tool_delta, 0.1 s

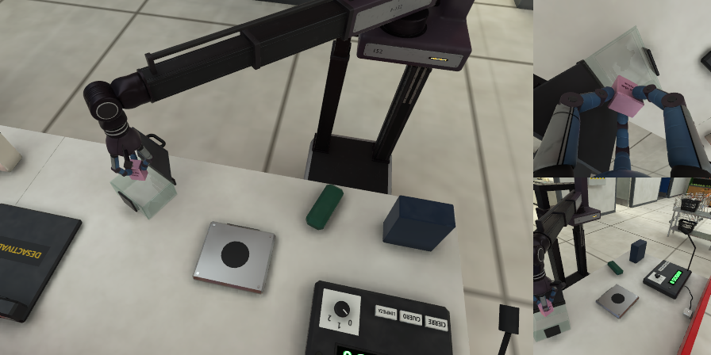R -371 804 597, 0 100 0, -99 0 13, 32, tips 0 -21 146, 21 13 146, -22 14 146. Camera 952, 0 82 57, 100 0 0

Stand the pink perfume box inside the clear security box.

R500500515500500500486t500509497i487494494m514494493
